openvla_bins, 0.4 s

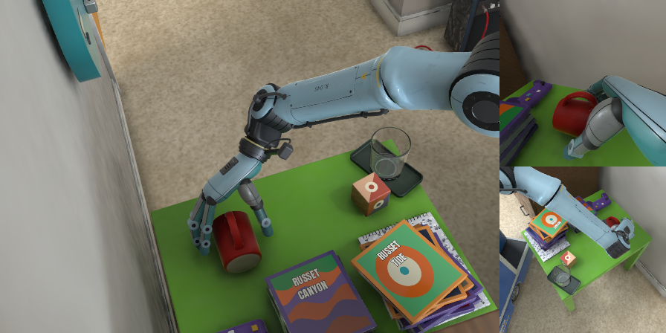R -28 138 1091, 15 93 32, -95 23 -20, 110, tips 18 -8 148, 25 120 149, 5 120 149, -15 120 144, -33 117 125. Camera 1448, -8 -60 -80

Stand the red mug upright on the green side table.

128 128 128 128 128 128 168 131 150 129 128 117 130 128 116 128 127 141 125 127 131 127
